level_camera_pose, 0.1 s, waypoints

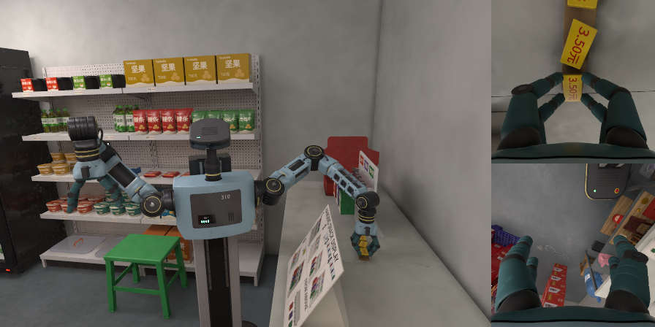R -449 309 795, 0 100 0, 98 0 20, 112, tips 19 -66 131, 19 66 131, -19 66 131, -19 -66 131. L 467 666 1074, 1 100 0, 97 0 -23, 23, tips 19 18 130, 19 -21 130, -19 -20 131, -19 19 131. Base. Camera 701, -1 25 97, 100 4 0
R388577449500600500598500520112t500500500i500500500m500500500r500500500 L617666518501600500597500477023t500500500i500500500m500500500r500500500 B500500500

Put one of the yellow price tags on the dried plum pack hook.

L617663518501600500597500477008t500491497i500515495m500516494r500484494 B501500499
